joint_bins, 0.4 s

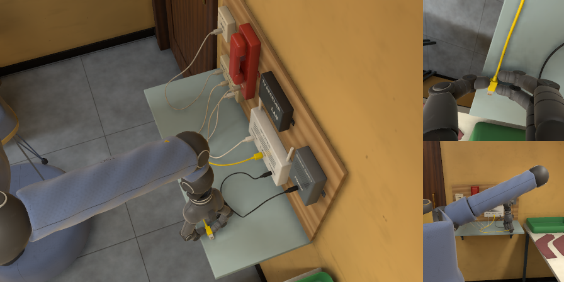R joints 42 124 -65 116 -65 7 105, 266 -856 2, -2 -12 -99, 97 -24 1, 11, tips 0 -18 158, 15 17 158, -15 15 160. Torso joints 567. Base. Camera -102 -1177 1238, 41 34 -85, 64 -77 0

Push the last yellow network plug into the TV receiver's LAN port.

128 129 130 128 127 129 128 15 128 129 127 128 126 127 128 126 127 128 128 128 128
